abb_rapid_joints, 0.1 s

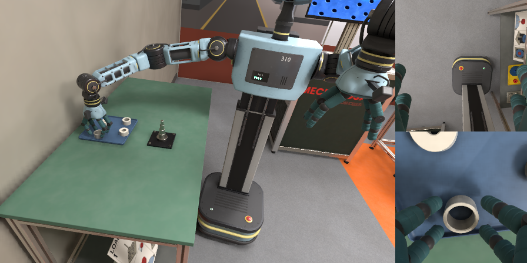R joints 19 77 -25 55 -96 78 60, 365 -672 32, 0 0 -100, 0 100 0, 39, tips 19 -27 131, 19 28 131, -19 28 131, -19 -28 131. L joints 129 15 -117 57 -51 98 -54, 546 123 380, 0 0 -100, 0 -100 0, 112, tips 19 66 131, 19 -66 131, -19 -66 131, -19 66 131. Torso joints 742. Base. Camera 1041 -117 627, -81 -14 -58, -24 97 10
T_ROB_R: MoveAbsJ [18.8,77.2,-25.4,55.0,-96.2,77.9,60.4], vmax, fine, tool0;
T_ROB_R: g_MoveTo 39.3;
T_ROB_R: Set_thumb [18.6,-27.2,131.3];
T_ROB_R: Set_index [18.6,28.3,131.3];
T_ROB_R: Set_middle [-18.6,28.3,131.3];
T_ROB_R: Set_ring [-18.6,-27.7,131.5];
T_ROB_L: MoveAbsJ [128.8,15.0,-117.4,57.3,-50.8,98.4,-54.0], vmax, fine, tool0;
T_ROB_L: g_MoveTo 111.7;
T_ROB_L: Set_thumb [18.6,66.1,131.0];
T_ROB_L: Set_index [18.6,-66.1,131.0];
T_ROB_L: Set_middle [-18.6,-66.1,131.0];
T_ROB_L: Set_ring [-18.6,66.1,131.0];
Set_torso [742.1];
Set_base [0.0,0.0,0.0];

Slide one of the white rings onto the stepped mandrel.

T_ROB_R: MoveAbsJ [18.5,76.7,-25.6,54.6,-96.5,77.1,60.3], vmax, fine, tool0;
T_ROB_R: g_MoveTo 30.4;
T_ROB_R: Set_thumb [18.6,-22.2,131.3];
T_ROB_R: Set_index [18.6,22.8,131.3];
T_ROB_R: Set_middle [-18.6,22.8,131.3];
T_ROB_R: Set_ring [-18.6,-21.7,131.4];
T_ROB_L: MoveAbsJ [128.8,15.1,-117.4,57.5,-50.8,98.3,-54.0], vmax, fine, tool0;
